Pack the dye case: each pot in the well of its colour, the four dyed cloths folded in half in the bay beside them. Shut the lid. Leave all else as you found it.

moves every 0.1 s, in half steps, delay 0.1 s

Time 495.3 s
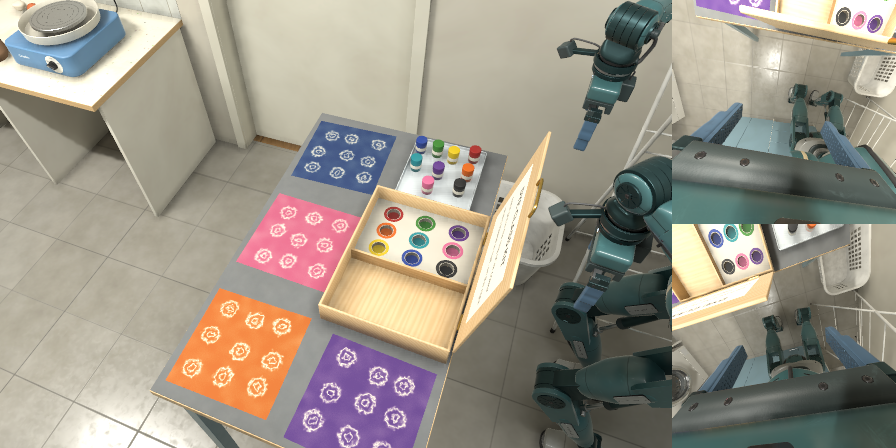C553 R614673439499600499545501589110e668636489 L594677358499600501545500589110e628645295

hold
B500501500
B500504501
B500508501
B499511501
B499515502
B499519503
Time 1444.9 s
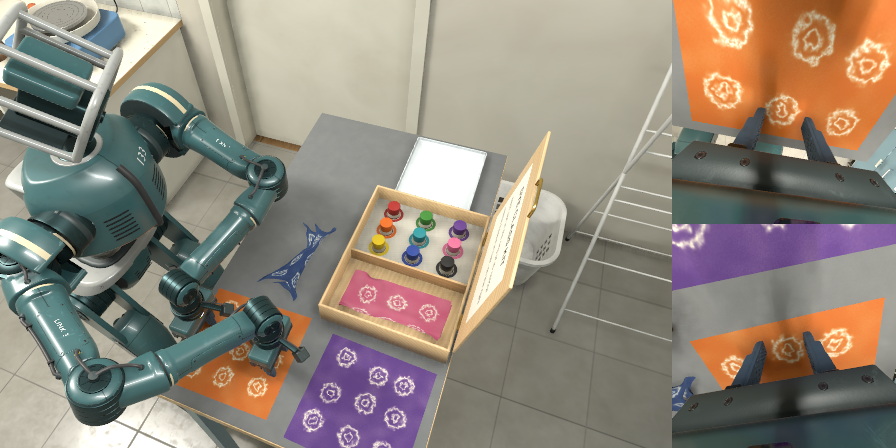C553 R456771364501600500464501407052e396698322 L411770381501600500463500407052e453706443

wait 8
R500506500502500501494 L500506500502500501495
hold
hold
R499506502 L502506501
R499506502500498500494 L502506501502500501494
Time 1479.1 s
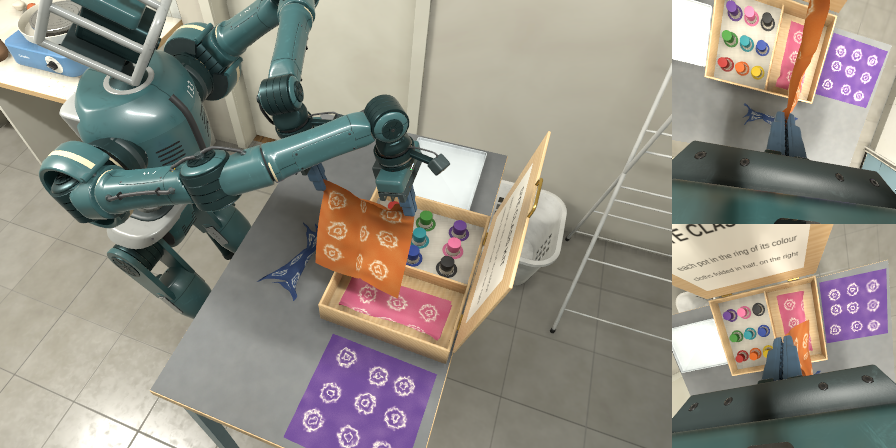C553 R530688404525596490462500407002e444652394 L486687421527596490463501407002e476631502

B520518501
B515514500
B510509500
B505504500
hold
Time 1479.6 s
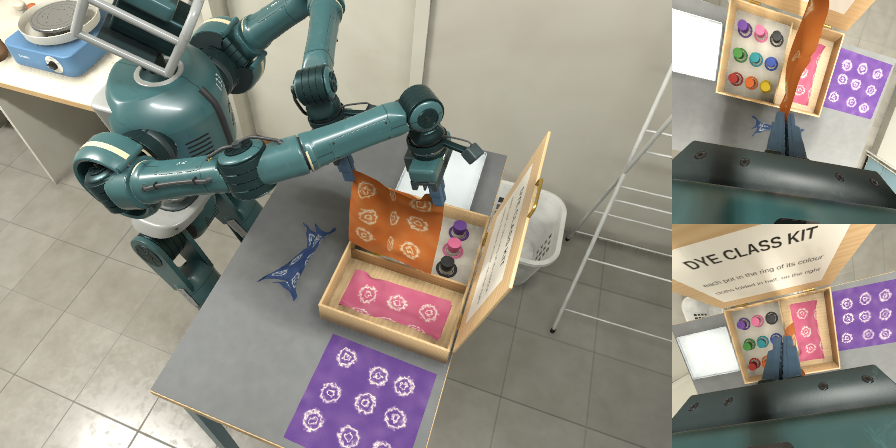C553 R542688410525596490463500407002e457652399 L499687426527596490463500407002e488631507

hold
hold
hold
hold
hold
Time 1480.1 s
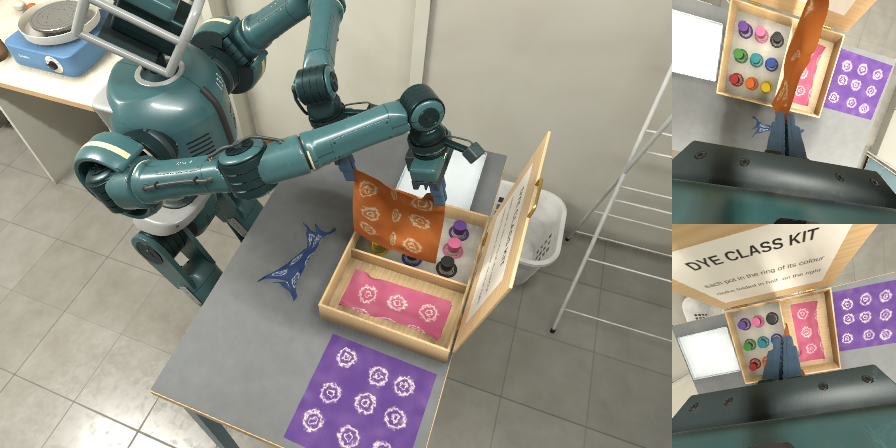C553 R542688410525596490463500407002e457652399 L499687426527596490463501407002e488631507

hold
hold
hold
hold
R500502500 L500502500
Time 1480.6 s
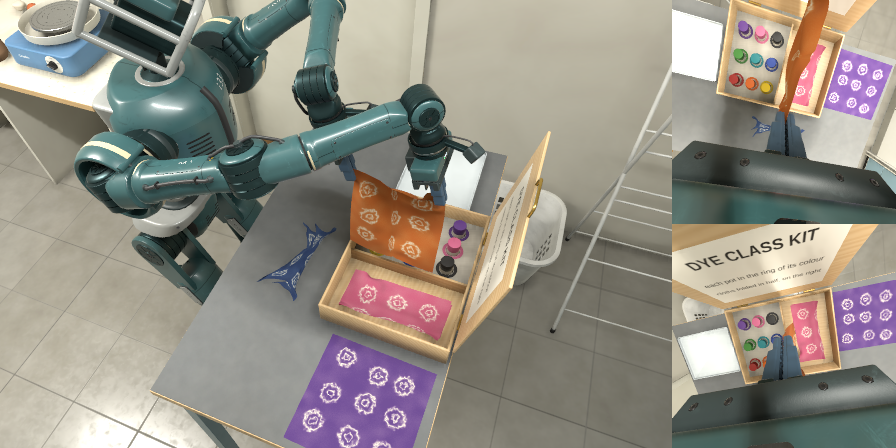C553 R543688410525596490463500407002e457652399 L499687426527596490463501407002e488631507

R502506501 L503506499
R504510499 L503510499
R507514498499500497500 L505514497
R507520498 L505522497
R509524497499500497500 L508526496501502503500
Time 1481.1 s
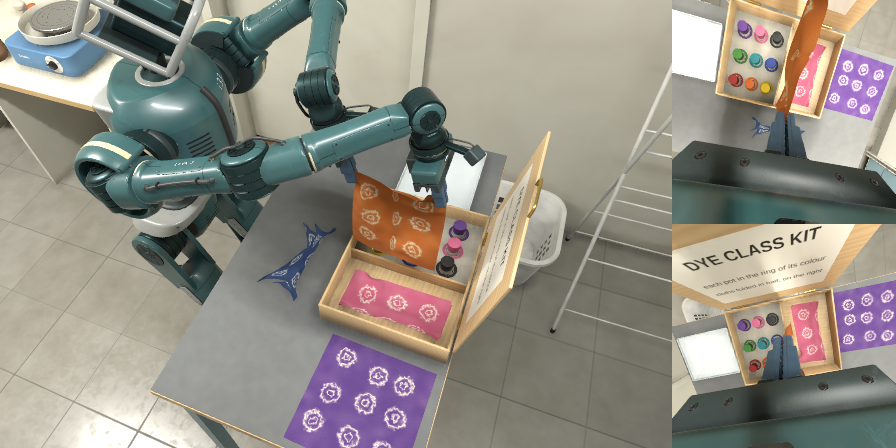C553 R543690410526596490463500407002e458653399 L500689426527596490463501407002e489632506

R514530496499502496500 L509532497
R514534496499502496500 L512536495
R513538498499500496500 L510540495500502500500
R511540497499500496500 L506542494
R504542493 L500544492
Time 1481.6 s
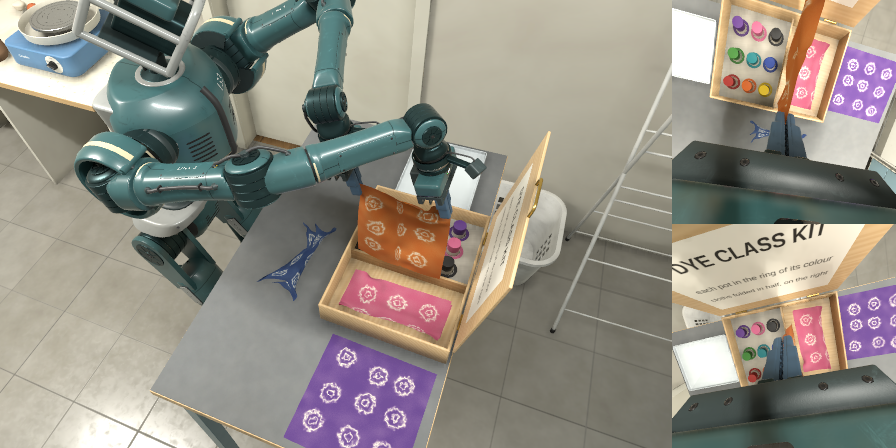C553 R547698409529595489462500408002e459657397 L502698425526596490462501408002e492636505

R497540489 L496542486
R491536481 L490536478
R487532473 L488530471
R487528469 L487528469e492510464
R487528469 L486528471e490510465
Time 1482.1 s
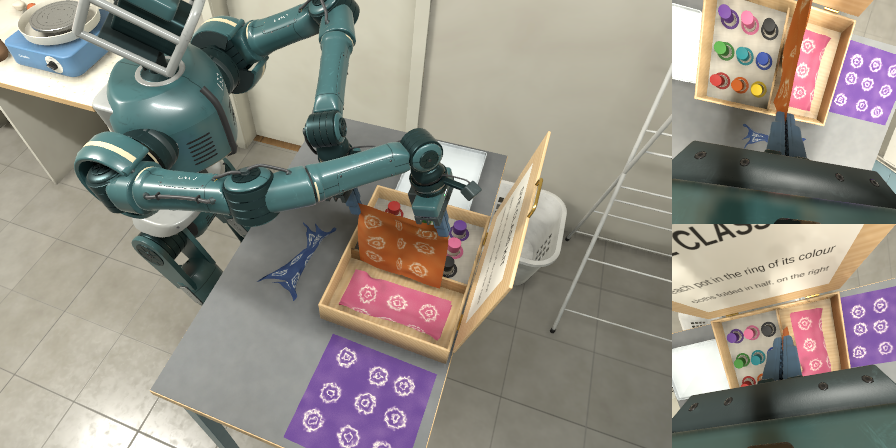C553 R546709405530595488461501408002e457661390 L501709420526596490461501408002e493641499

R486530471 L486528471e492514466
R486532471 L486530471
R488530471 L488530471
R488530471 L488532471
R487530473 L488532471
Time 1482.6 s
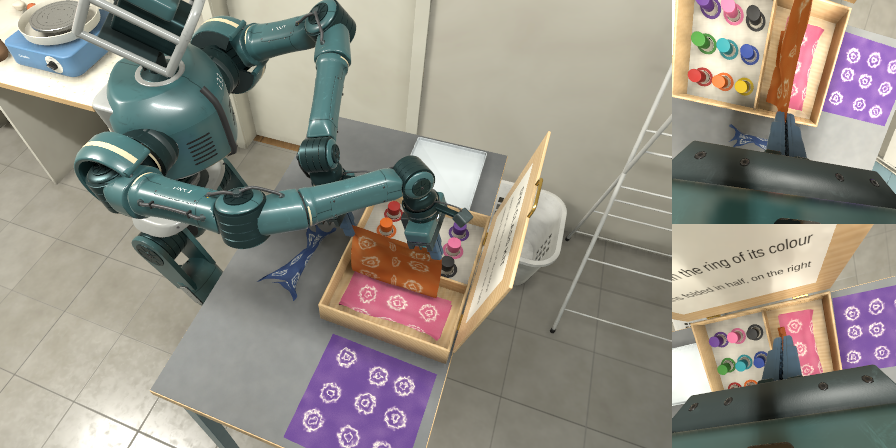C553 R543717396530595488461501408002e454664381 L498717412526596490461501408002e491645489

R486532471 L488532471
R486532471 L487530473
R486532471 L487530473
R488530471 L487530473
R488530471 L487530473
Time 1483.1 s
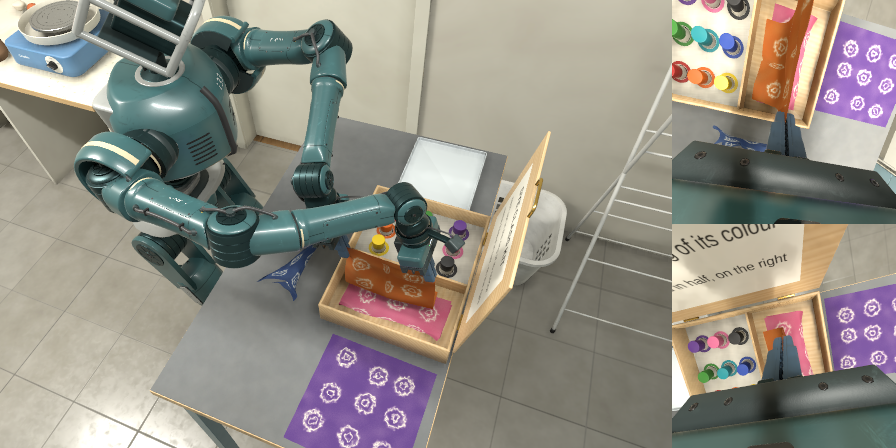C553 R539725388530595488461501408002e451667374 L494725404526596490461501408002e488651481

R488528471 L489530476
R489526476 L491526476
R489524480 L492522479
R491520481 L493518483
R494514486 L493516487
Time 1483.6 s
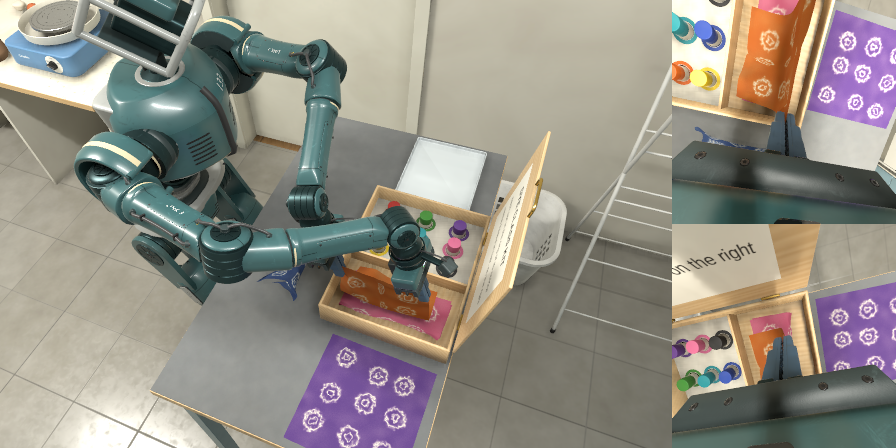C553 R536733381530595488461501408002e448671370 L492733397526596490461501408002e485657474

R497512491 L495512490
R496508492 L498508493
R497504495 L499504496
R499502497 L499502497
hold
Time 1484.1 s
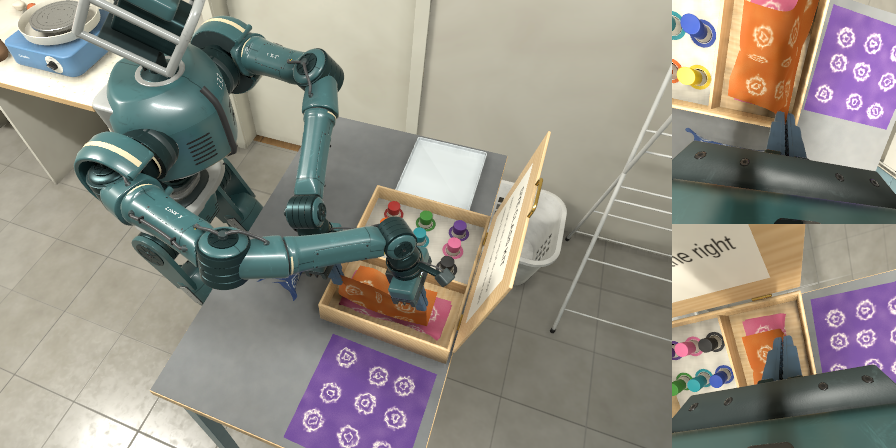C553 R535736378530595488461501408002e446672368 L491735395526596490461501408002e484660471

hold
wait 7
R501502503 L499502504
R503504505 L500504506
R505510510497500501500 L505510510497500501500
R508514515495500503500 L507514517
